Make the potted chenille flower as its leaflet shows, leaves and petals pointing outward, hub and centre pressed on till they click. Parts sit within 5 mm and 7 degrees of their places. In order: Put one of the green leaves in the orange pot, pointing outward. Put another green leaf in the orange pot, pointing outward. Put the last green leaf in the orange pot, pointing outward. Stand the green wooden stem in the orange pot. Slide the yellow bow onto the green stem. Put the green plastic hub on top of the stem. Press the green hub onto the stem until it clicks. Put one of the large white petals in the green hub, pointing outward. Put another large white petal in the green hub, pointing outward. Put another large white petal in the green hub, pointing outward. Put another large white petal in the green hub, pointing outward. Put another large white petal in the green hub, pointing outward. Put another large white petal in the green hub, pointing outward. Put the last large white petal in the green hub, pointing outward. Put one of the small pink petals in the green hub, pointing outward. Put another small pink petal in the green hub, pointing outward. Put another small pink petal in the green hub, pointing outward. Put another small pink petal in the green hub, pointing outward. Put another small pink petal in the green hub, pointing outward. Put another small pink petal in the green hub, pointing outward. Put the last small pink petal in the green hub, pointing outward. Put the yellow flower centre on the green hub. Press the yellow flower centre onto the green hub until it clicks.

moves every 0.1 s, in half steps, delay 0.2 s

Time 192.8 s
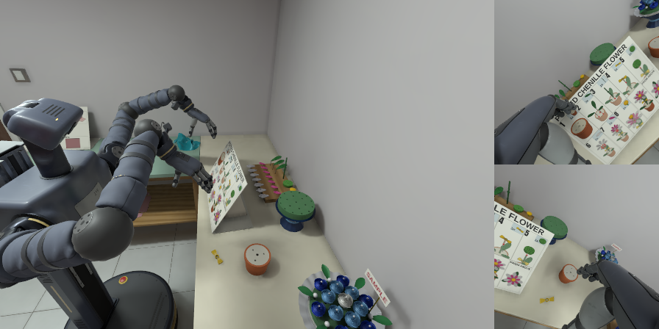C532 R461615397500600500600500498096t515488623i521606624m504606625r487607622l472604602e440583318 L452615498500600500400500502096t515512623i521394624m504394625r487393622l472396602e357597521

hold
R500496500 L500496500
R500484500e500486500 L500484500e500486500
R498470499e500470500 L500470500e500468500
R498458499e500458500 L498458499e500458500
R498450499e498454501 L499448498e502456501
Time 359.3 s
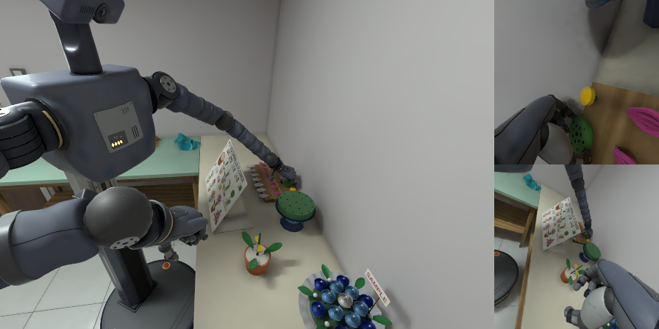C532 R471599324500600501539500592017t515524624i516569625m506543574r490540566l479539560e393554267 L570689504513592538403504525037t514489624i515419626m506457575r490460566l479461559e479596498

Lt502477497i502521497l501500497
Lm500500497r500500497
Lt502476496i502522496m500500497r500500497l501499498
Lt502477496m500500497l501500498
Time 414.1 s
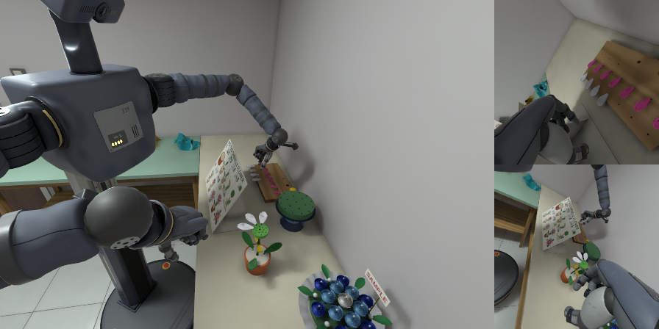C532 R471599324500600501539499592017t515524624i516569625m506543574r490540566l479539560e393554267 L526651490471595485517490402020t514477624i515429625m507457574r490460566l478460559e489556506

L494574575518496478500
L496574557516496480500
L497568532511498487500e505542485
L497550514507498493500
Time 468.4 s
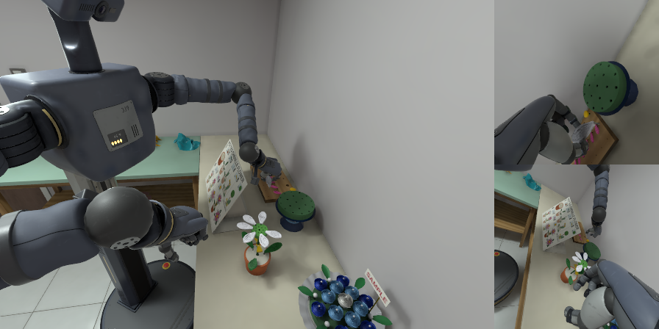C532 R472599324500600501539500592017t515524624i516569625m506543574r490540566l479539560e393554267 L532638441499588548400499499012t515473625i516436626m507457571r490460563l479461557e499561490

L484478403494552501500
L484480405494552503500
L488482407492554503500
L493484410490556503500e507486485
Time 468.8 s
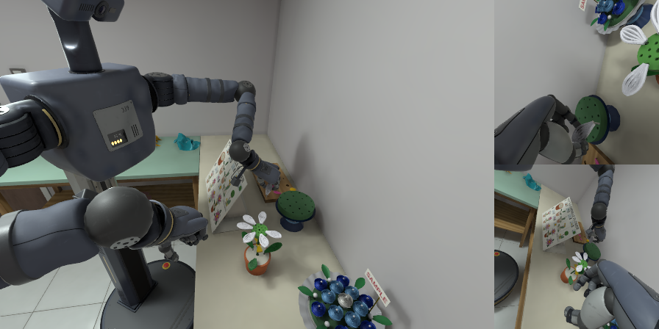C532 R472599324500600501539500592017t515524624i516569625m506543574r490540566l479539560e393554267 L530633419517588544408499538012t515473625i516436626m507457571r490460563l479461557e502558483

L501488415488556505500e505482489
L508492419489558507500e503484494
L515496428489560507500e502484496
L518502440489556507500
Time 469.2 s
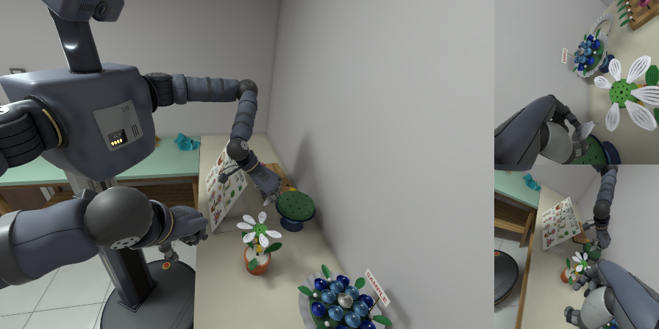C532 R471599324500600501539500592017t515524624i516569625m506543574r490540566l479539560e393554267 L529630399530591529432500573011t515473625i516436626m507457571r490460563l479461557e504555478

L514520464492536505500
L507534487496514502500
L502528498
hold
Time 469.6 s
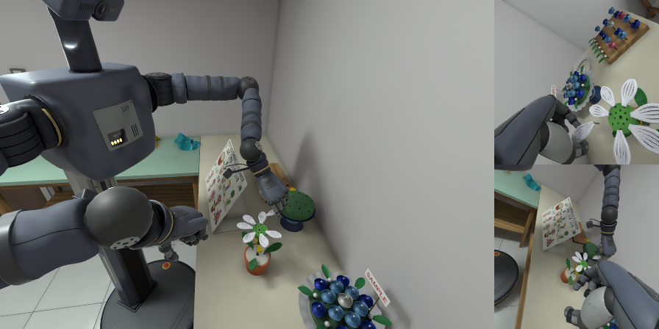C532 R472599324500600501539500592017t515524624i516569625m506543574r490540566l479539560e393554267 L532631385534594511464502593011t515473625i516436626m507457571r490460563l479461557e505553476

hold
hold
L500510502498500502500
L500522502
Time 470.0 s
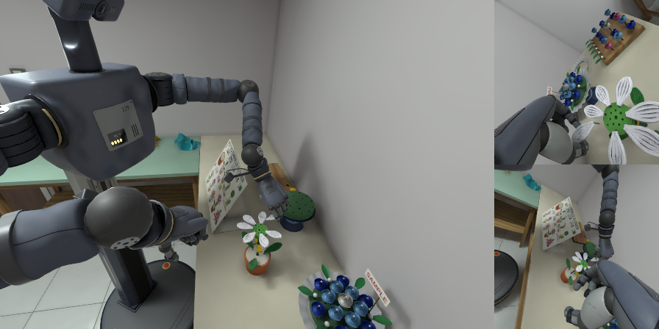C532 R472599324500600501539500592017t515524624i516569625m506543574r490540566l479539560e393554267 L532634385533594510465503594011t515473625i516436626m507457571r490460563l479461557e505555476

L500522500
L500516500
L502512500
L500510500
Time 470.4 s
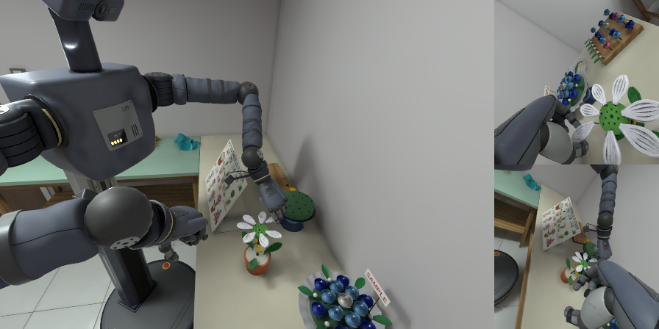C532 R471599324500600501539500592017t515524624i516569625m506543574r490540566l479539560e393554267 L532637385532594509465503594011t515473625i516436626m507457571r490460563l479461557e505558476

L498508500
L500508500
L500510500
L500510500
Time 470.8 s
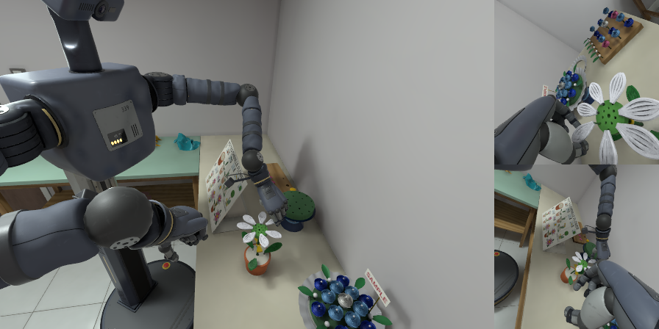C532 R471599324500600501539500592017t515524624i516569625m506543574r490540566l479539560e393554267 L532640385532594509465503593011t515473625i516436626m507457571r490460563l479461557e505559476

hold
hold
hold
L500504500
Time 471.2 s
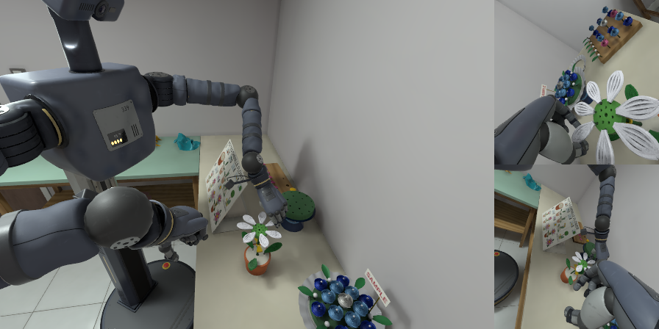C532 R472599324500600501539500592017t515524624i516569625m506543574r490540566l479539560e393554267 L532642385532594509465503593011t515473625i516436626m507457571r490460563l479461557e505561475

L500508500
hold
hold
hold
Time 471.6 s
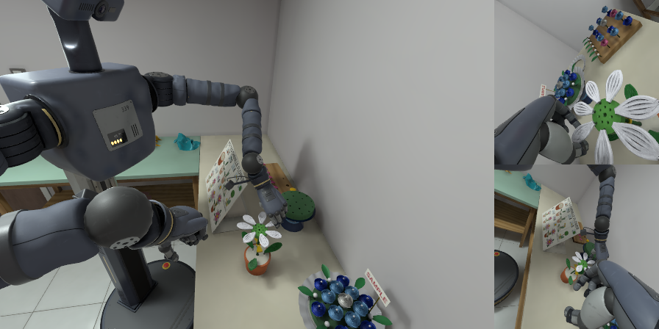C532 R471599324500600501539500592017t515524624i516569625m506543574r490540566l479539560e393554267 L532643385532594509465503593011t515473625i516436626m507457571r490460563l479461557e505561475

Lt500498499i500501499
Lt500499500i500501500
Lt500502500i500498500
Lt500503500i500497500
Lt500504500i500496500
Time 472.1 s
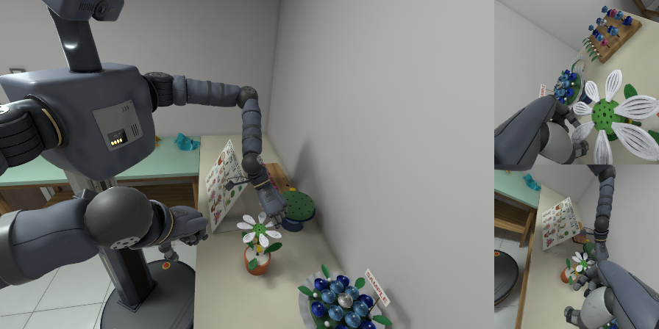C532 R471599324500600501539500592017t515524624i516569625m506543574r490540566l479539560e393554267 L532643385532594509465503593012t515473625i515436625m507457571r490460563l479461557e505561475

Lt500506500i500493500m500500501r500500501l500500501
Lt500503500m500500502r500500502l500500502
Lt500501500
Li499499500m500500502r500500502l500500502
